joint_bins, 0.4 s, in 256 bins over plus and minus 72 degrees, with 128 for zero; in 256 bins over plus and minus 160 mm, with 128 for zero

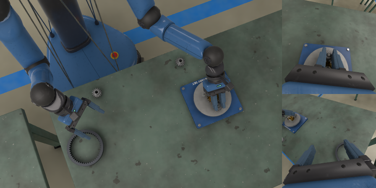R joints 2 8 139 24 -106 162, 505 -144 188, 61 37 -71, 52 -86 0, 94. L joints 17 22 93 23 -74 150, 686 313 68, 69 -18 -70, -25 -97 0, 21. Torso joints 588. Base. Camera 733 -98 1387, -19 13 -97, 53 85 1

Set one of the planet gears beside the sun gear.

128 128 128 128 128 128 255 128 128 128 128 128 128 98 128 128 128 128
